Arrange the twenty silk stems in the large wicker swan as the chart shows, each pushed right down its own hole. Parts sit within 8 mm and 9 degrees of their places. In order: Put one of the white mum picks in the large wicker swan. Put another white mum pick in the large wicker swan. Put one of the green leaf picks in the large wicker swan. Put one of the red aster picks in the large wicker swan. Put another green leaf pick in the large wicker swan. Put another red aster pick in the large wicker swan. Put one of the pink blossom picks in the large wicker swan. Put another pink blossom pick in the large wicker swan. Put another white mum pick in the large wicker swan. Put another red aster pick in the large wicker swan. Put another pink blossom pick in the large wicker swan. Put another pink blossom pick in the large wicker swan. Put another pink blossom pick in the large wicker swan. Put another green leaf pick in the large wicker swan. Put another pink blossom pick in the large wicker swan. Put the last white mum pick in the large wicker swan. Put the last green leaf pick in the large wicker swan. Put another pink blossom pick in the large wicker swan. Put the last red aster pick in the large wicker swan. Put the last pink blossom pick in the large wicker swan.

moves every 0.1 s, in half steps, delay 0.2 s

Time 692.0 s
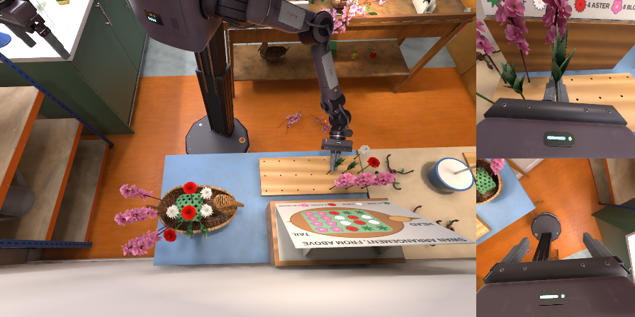C567 R370609375499600500408499539110e350539449 L599720324490544411401502512002e566631422

hold
L468494502492502504500
L435486499486504510500
L410480498478506516500
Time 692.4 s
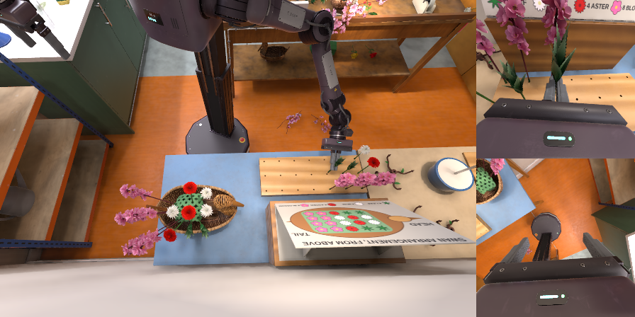C567 R370609375499600500408499539110e350539449 L599719324490544411401502512002e566630422

L394476495475510517500
L387474495475508517500
L389472496475508517500
L391474496476506515500
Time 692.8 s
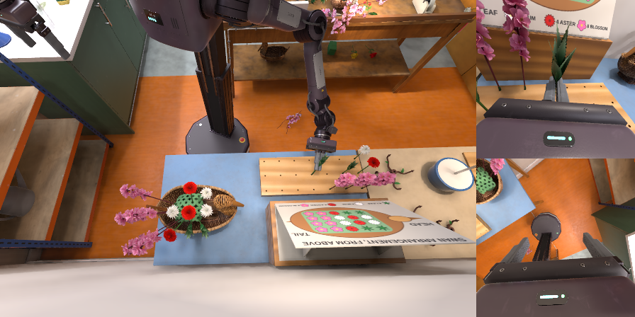C567 R370609375499600500408499539110e350539449 L578715323481527406402493518002e563634428

L391476496479506512500
L391478498484504509500e481520512
L391478498486504510500e482518509
L391482498487502508500e480522508
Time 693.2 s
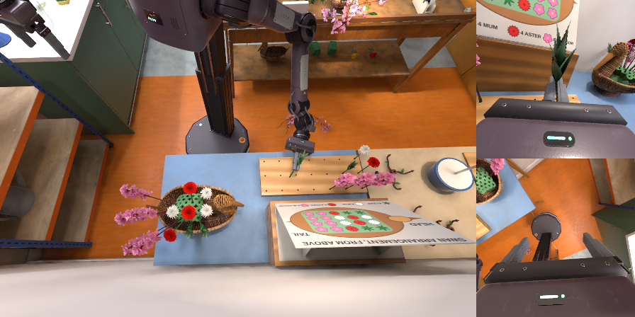C567 R370609375499600500408499539110e350539449 L554710321475509404404486523002e557640434

L391484498489502507500
L391484496490502505500
L392484494490502503500
L392484494492502504500
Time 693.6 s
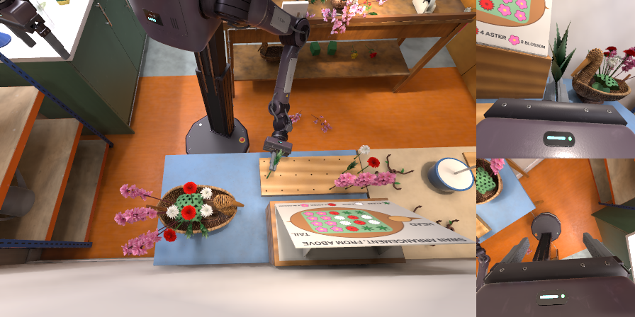C567 R370609375499600500408499539110e350539449 L530707320474499404405483526002e553645436

L393486492492504504500
L391486492492504504500
L391486492492502504500
L393488492490502503500
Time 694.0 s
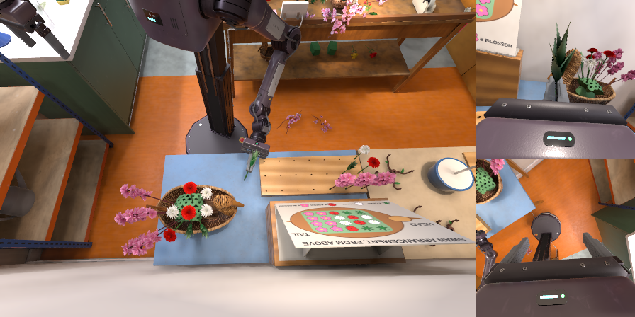C567 R370609375499600500408499539110e351539449 L506704318472492404406482529002e546652435

L393488492490502503500
L397494492492502504500
L408498491495502502500
L428500494497502501500
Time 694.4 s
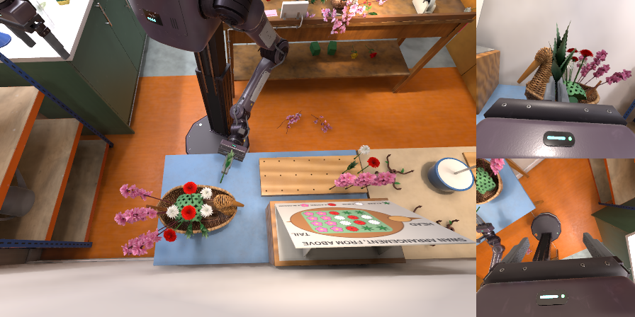C567 R370609375499600500408499539110e350539449 L482701316472485405407482531002e536660432

L451502496497502501500
L475502500
hold
hold
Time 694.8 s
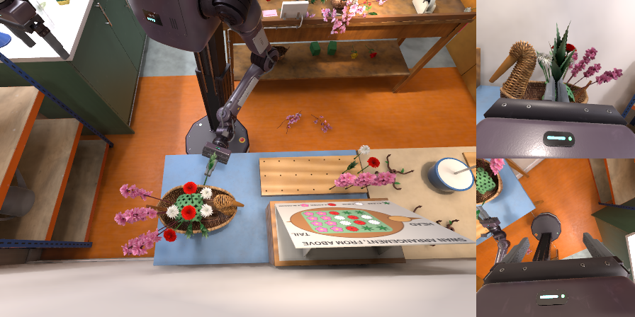C567 R370609375499600500408499539110e350539449 L468702314471482406407481532002e527666429

hold
hold
hold
L503500499
hold
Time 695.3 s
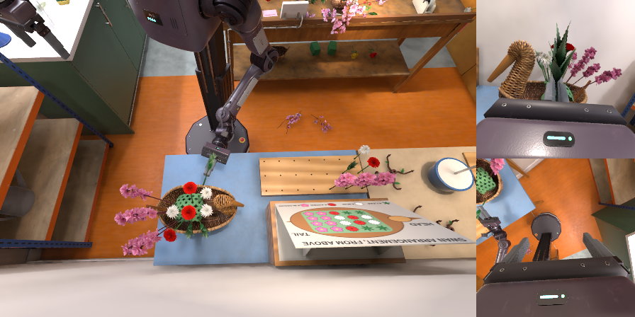C567 R370609375499600500408499539110e350539449 L468702314471482406407481532002e526667429

hold
L502498501
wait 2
L496492482
L490486463e494508468
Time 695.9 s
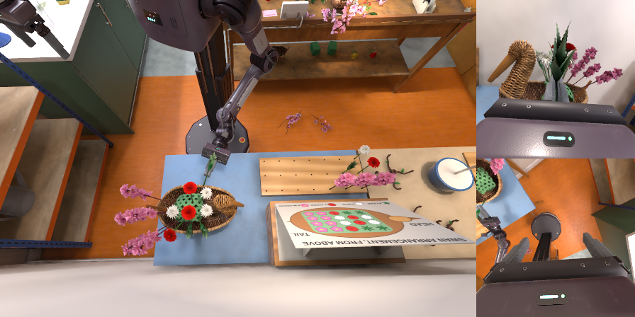C567 R370609375499600500408499539110e350539449 L468702314471482406407481532002e526667428

L488488460e493508466
L490494467502500501500e490508473
L491500478
L492506487
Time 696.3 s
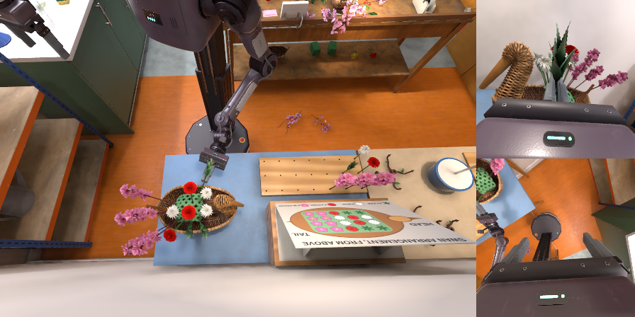C567 R370609375499600500408499539110e350539449 L466700306471482406407481532002e525668424

L489518488
L488528485
L488530481
L489526483
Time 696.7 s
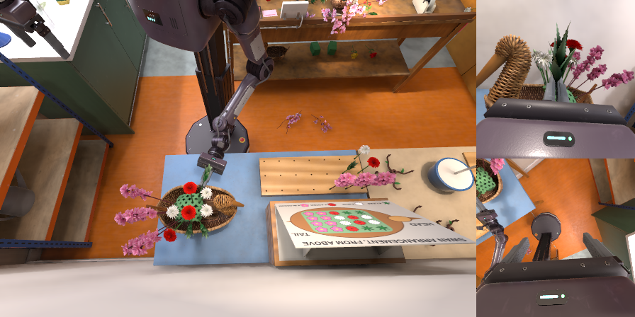C567 R370609376499600500408499539110e350539449 L464703302471483406407481532002e522670420

L494514492
hold
L501498503
hold
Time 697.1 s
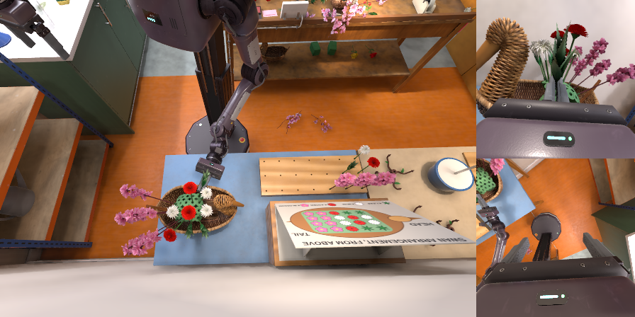C567 R370610375500600500408499539110e350539449 L462708299471483406407481532002e517672416

L501498503500500500515
L500498500500500500512
L500500500
hold
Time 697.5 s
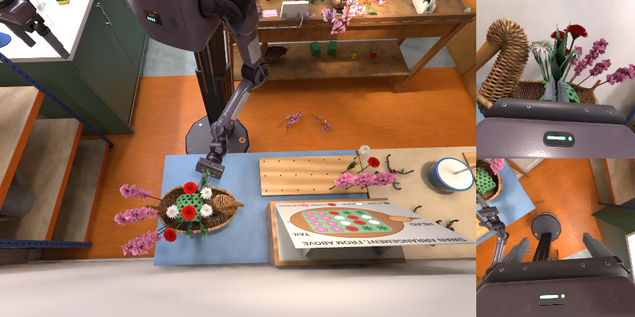C567 R370609376499600500408499539110e350539449 L462708299471483406407481532002e517672416

L501498503
hold
hold
hold
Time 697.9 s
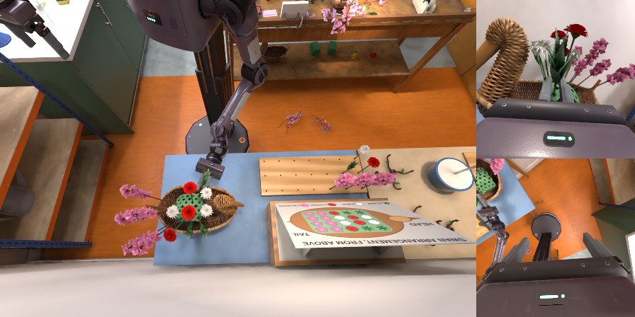C567 R370609375499600500408499539110e350539449 L462708299471483406407481532014e517672416

L509504529
L519508555
L530510561500498500500
L542506550503496499509
L568504541509492499500
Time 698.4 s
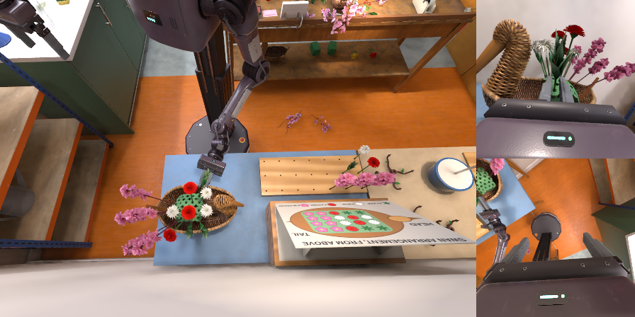C567 R370610375500600500408499539110e350539449 L464709305471483406407481532014e519671420

L595504531513488498500
L607504520516486497500
L612502513517484495500e552466528
L613502510518484496500
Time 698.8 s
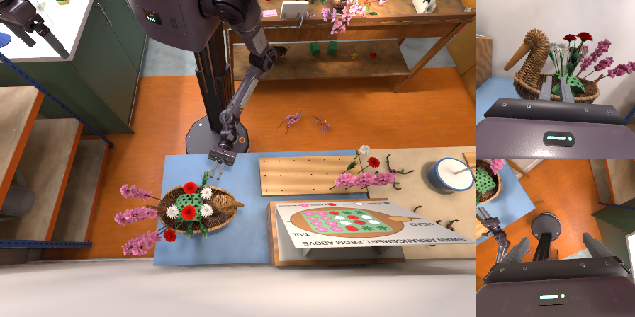C567 R370609376500600500408500539110e350539449 L478710314476490403405480526021e527666430

L613504505518482496500
L613506503520480496500
L614508501520478496500
L614510501520476496500
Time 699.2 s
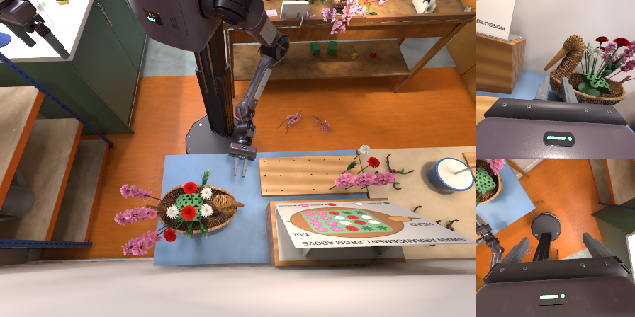C567 R370609375499600500408499539110e350539449 L503711316488504401402481511023e537658436

L613512499521474495500
L613512499521474495500e523482500
L614512499520474496500
L614510501518474496500
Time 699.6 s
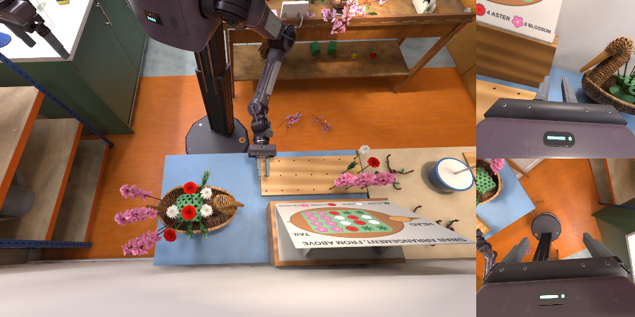C567 R370609375499600500408499539110e350539449 L528714316506520402402484491023e543652439

L614508501517476493500
L612510501517478493500
L612510501515478494500e517490482
L611510503515478494500e518492479
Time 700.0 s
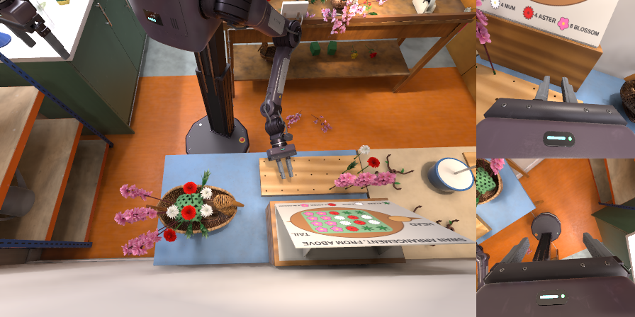C567 R370609375499600500408499539110e351539449 L553716315525533409405490471023e547649439

L609512502515480494500e515496476
L603512502515480494500e514500473
L595510501513482494500e512500470
L573506502510486495500
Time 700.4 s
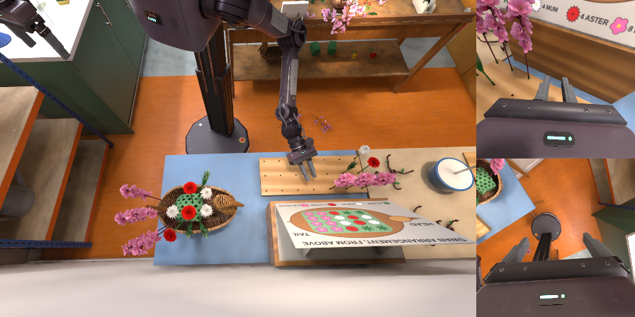C567 R370609375499600500408499539110e350539449 L578719315540542418411498455023e551647434

L550502502508490496500
L525500502
L508496503500498500500
hold
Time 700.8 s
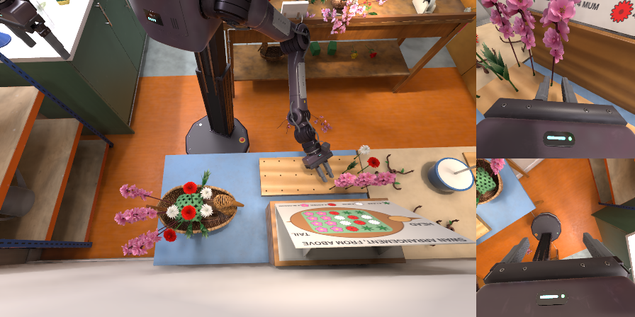C567 R370609375499600500408499539110e350539449 L594721315550546427416505446023e553647429

hold
hold
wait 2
L497498503
hold
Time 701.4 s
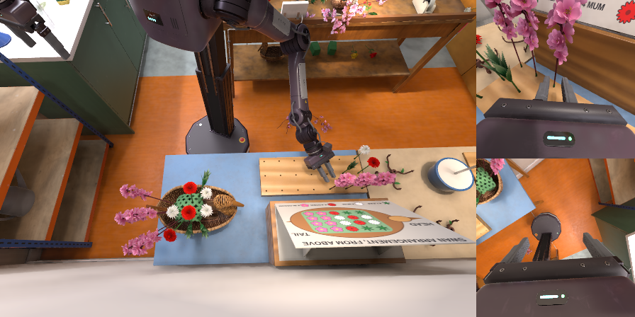C567 R370609375499600500408499539110e350539449 L596721315551546427416505445023e553647429

hold
hold
L512508483
L526520462
L527522459
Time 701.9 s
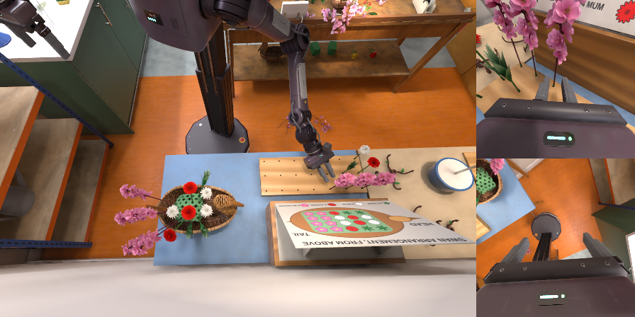C567 R370609375499600500408499539110e350539449 L595721315551546427416505445023e553647429

L521518469
L512508485
L503500499
hold
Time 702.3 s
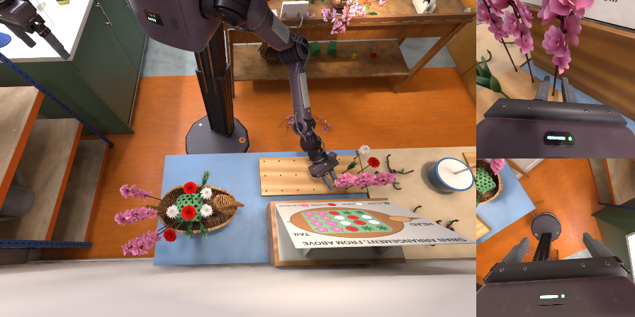C567 R370609375499600500408499539110e350539449 L601726307551546427416505445023e552651419

L499496504500498500476
hold
hold
hold
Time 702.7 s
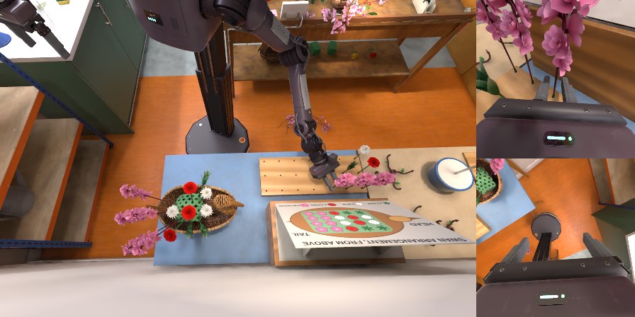C567 R370609376499600500408499539110e350539449 L601726306551546427417505445023e552652418

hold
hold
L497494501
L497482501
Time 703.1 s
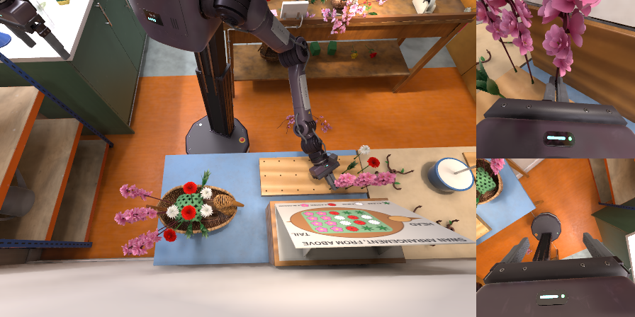C567 R370609375499600500408499539110e350539449 L602727306551546428417505445002e551652418

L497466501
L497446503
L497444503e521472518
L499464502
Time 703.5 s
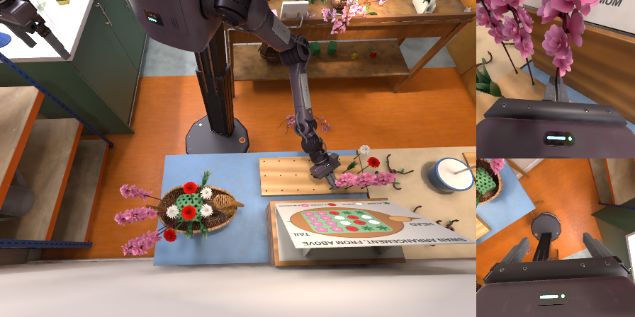C567 R370609375499600500408499539110e350539449 L602724306551547428417506444002e553650420

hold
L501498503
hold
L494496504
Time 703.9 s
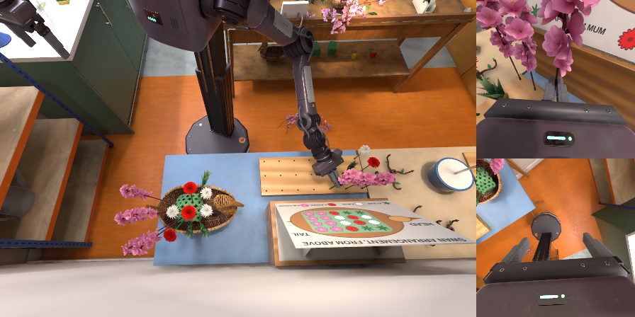C567 R370609376499600500408499539110e350539449 L601716306551546428417505445004e555646423

L470490509499504497500
L441484511499506497500
L416480515499506496500
L401476517498508495500
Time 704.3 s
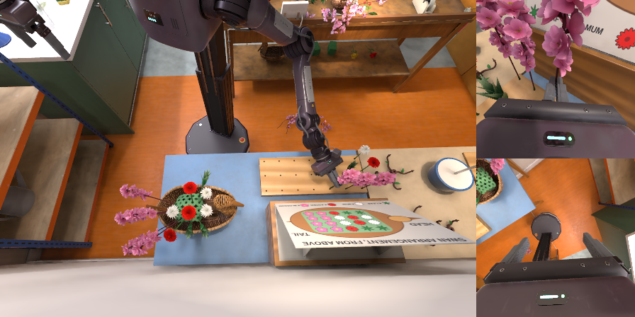C567 R370609375499600500408499539110e350539449 L599715306551546427416506446002e555646424

L395476516499508496500e494498523
L393476516501506496500e495500515
L393478516501506496500e490506511
L395480517499508496500e487512506
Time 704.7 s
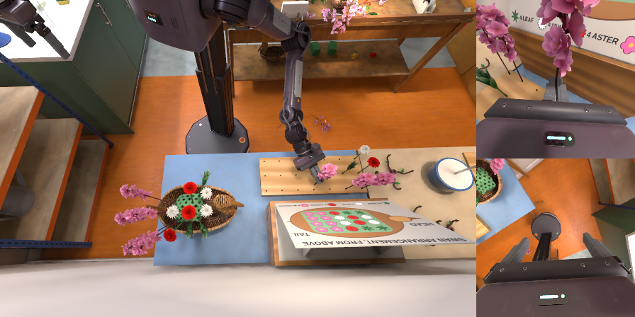C567 R370609375499600500408499539110e350539449 L578711309548544424414508450002e554646431

L393480516500508494500e485516501
L393480516502508494500e482520498
L393478516501510496500e480522497
L392480518499514496500e478524497
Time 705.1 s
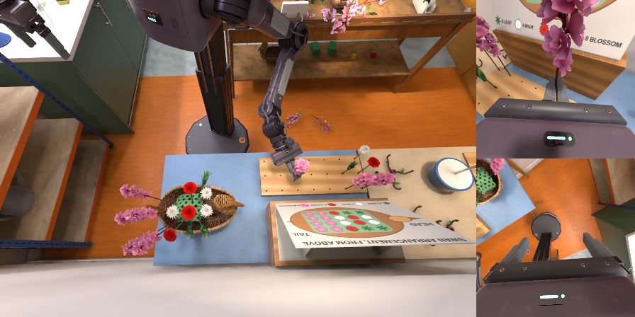C567 R370609375499600500408499539110e350539449 L555707313545544422411512455002e551648433

L394478518500516494500e476524496
L394476518500516494500e474526495
L394478520498520493500
L393478522499522491500
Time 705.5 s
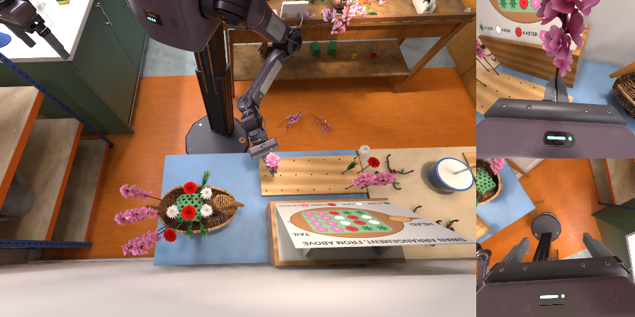C567 R370609375499600500408499539110e350539449 L531702316539543418408516464002e547652432

L392476524499524491500
L392474524499526491500
L391476522499528491500
L392478520498530489500e479518488
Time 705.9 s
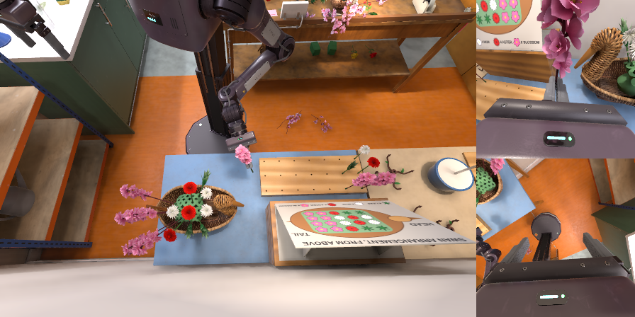C567 R370609375499600500408499539110e350539449 L507697321528541413405521479002e541657433

L391482515498530489500e474520485
L389484508498528489500e464524483
L388488499500528487500e453530477
L391492490501526485500e449534470
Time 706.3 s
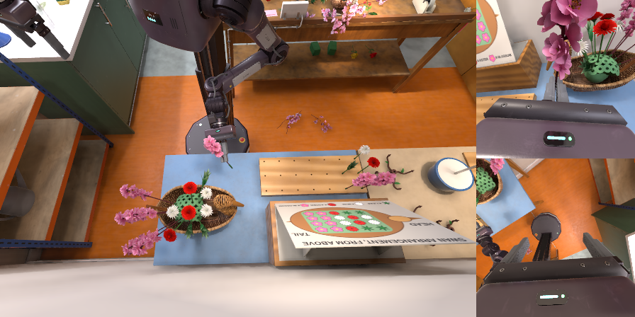C567 R370609375499600500408499539110e350539449 L483693324512538408404529500002e535661432

L394496476501524485500
L397498460503522486500
L403500450503522486500
L412502442503520486500
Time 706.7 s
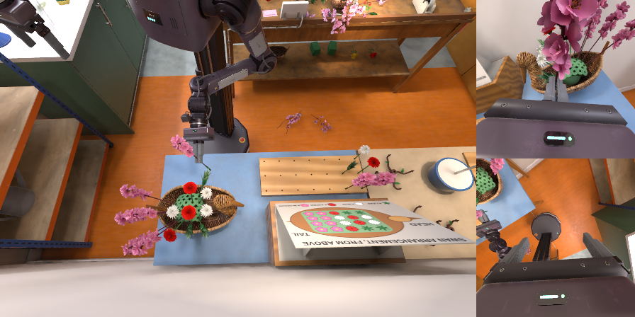C567 R370609376499600500408499539110e350539449 L459691322498537407410540518002e523669425

L422502439505518487500
L432502438505516487500
L449502451503512491500
L466502465502508494500
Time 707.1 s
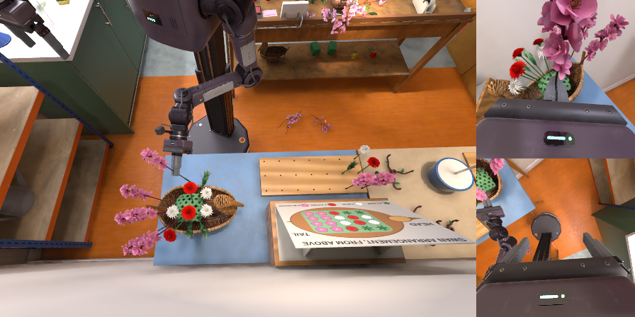C567 R370609375499600500408499539110e350539449 L439692309489540409418548532002e509674413

L484502484
hold
L504498501
hold
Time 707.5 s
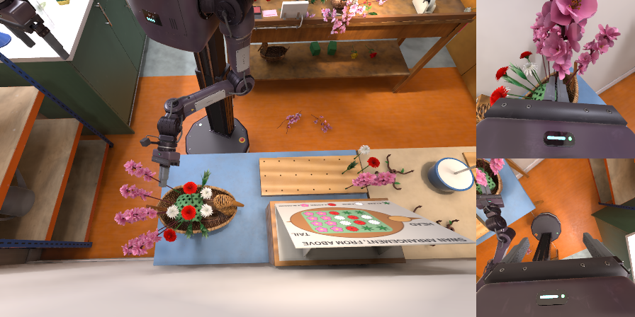C567 R369610375500600500408499539110e350539449 L430692300485543411424552538002e502674405

hold
hold
L504500499
L506500500
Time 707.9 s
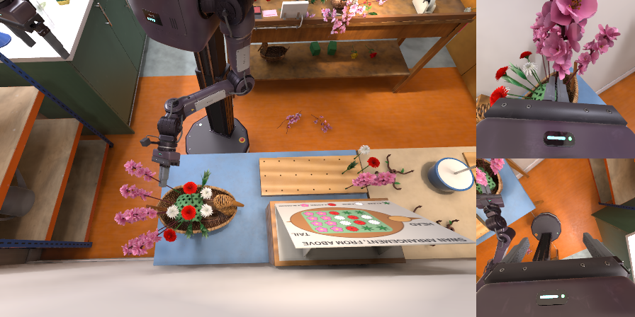C567 R370609376500600500408500539110e350539449 L430692300485543411423552538002e502674405

hold
hold
hold
L502498501
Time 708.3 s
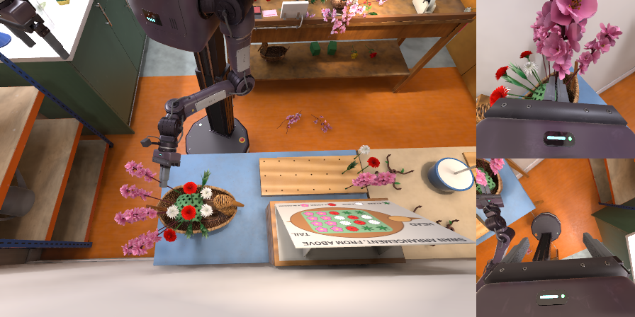C567 R370609375500600500408499539110e350539449 L430693300485543411423552538002e503674405

L499498491
L490500473502500501500
L488504462
L492510463
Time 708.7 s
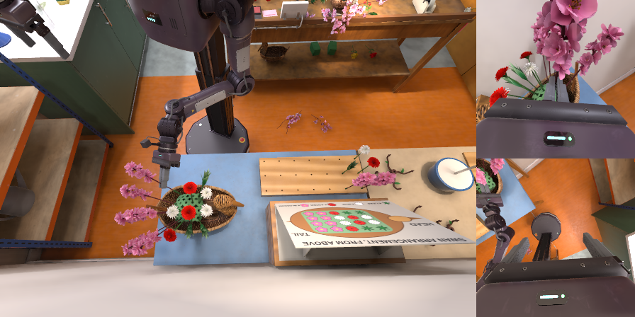C567 R370609376500600500408500539110e350539449 L430693298485543411423552538002e502674405

L498512474
L505512485
L511516493
L518524496
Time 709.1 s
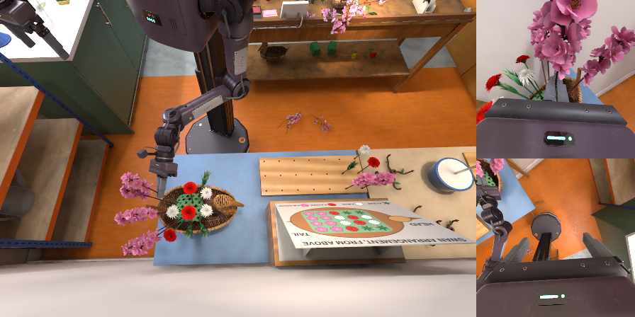C567 R369610375500600500408499539110e350539449 L428695291485543411423552538002e499674400

L522532497
L526538492
L527544488
L513516492
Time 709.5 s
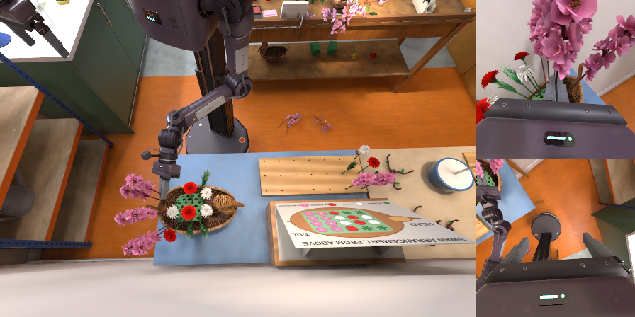C567 R369609377500600500408500539110e350539450 L431700291485543411423552538003e500674400

hold
hold
hold
L502498501498500499515
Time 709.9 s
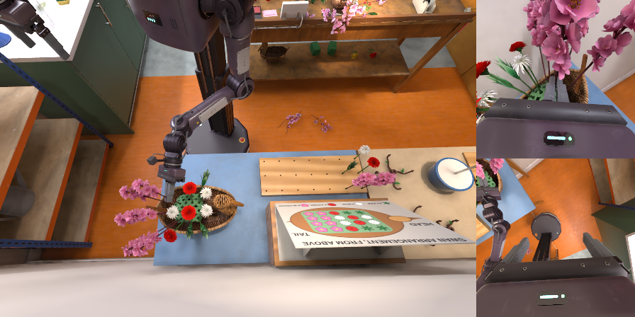C567 R370610375499600500408499539110e350539449 L433704289485544411423551538002e502674401

L502498501498500499513
hold
hold
hold
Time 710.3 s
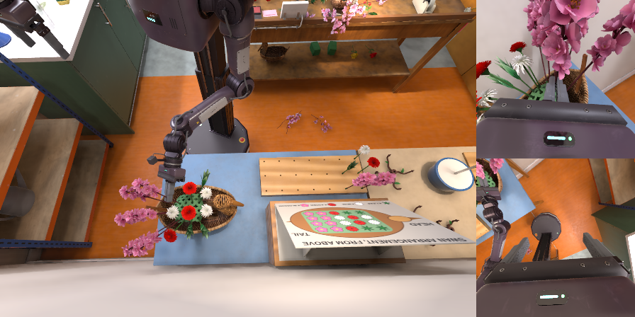C567 R370609376500600500408500539110e350539449 L433704289485543411423552538002e502674401

hold
hold
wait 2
L507486528
L514474558499500502500e529500527
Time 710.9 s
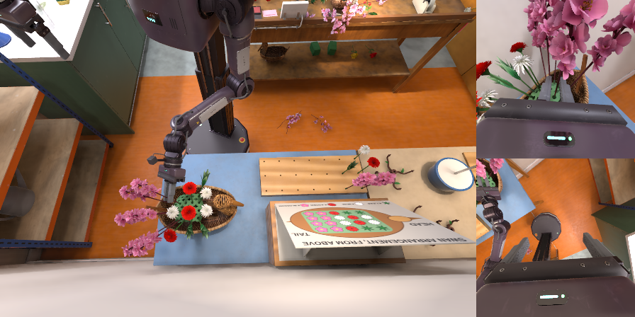C567 R370609376500600500408499539110e350539449 L433703289485543411423552538015e502674401

L526474577496500505500
L543480583492498512509
L563494581487496519500
L577508571483496524500
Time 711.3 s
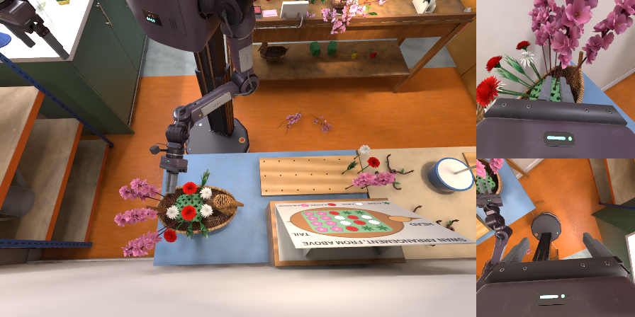C567 R369609375500600500408500539110e350539450 L436700299485542411422551537015e508674407

L587518562483496526500
L591522555483494526500
L593524549485494526500
L596524546485492524500
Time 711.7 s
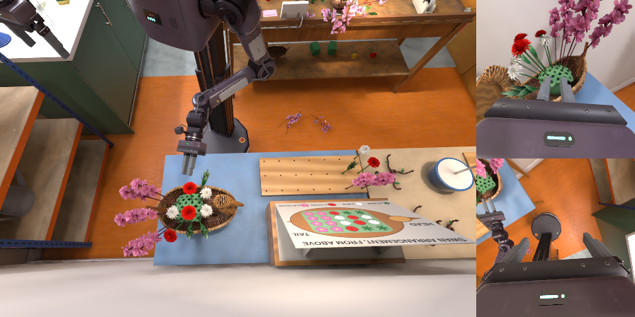C567 R370609376500600500408500539110e350539449 L452700315481529406414541530025e526668422

L599524543486492523500
L601524537488490521500
L605522532492488518500
L607520528494488517500e524472521
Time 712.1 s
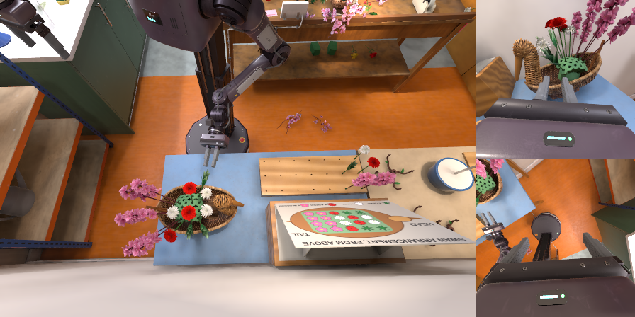C567 R370609375500600500408499539110e350539449 L473706325482515403406527521024e538659431

L609518523495488513500
L610518519498486512500
L610518519501484511500
L612516518501484509500
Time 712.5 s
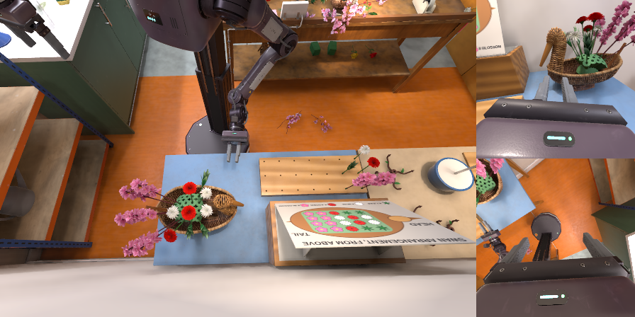C567 R370609375500600500408499539110e350539449 L496710331489509401402515512024e544653437

L613514516502484507500
L612514513504484508500
L612516511504482506500
L612516511504482506500e509488505
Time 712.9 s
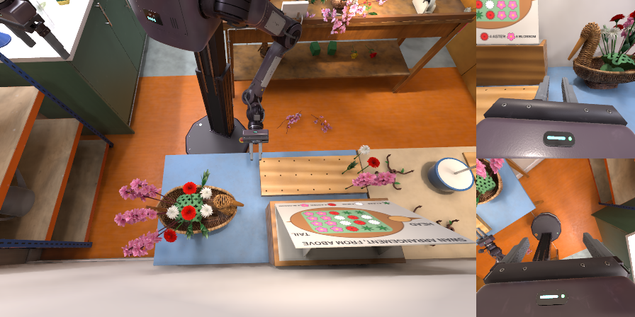C567 R370609375499600500408499539110e350539449 L521714335500509400400508501024e547648441

L612514513504482506500e510490501
L612512513504482506500
L613512516504482506500
L613512516505482504500
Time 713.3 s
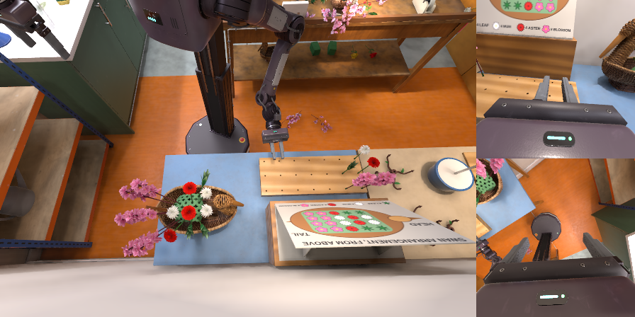C567 R370609375499600500408499539110e350539449 L545718337512513402401503488024e549645443

L611510515507482505500
L610508517506480506500
L612506520506480506500
L612504520508482507500e517486489
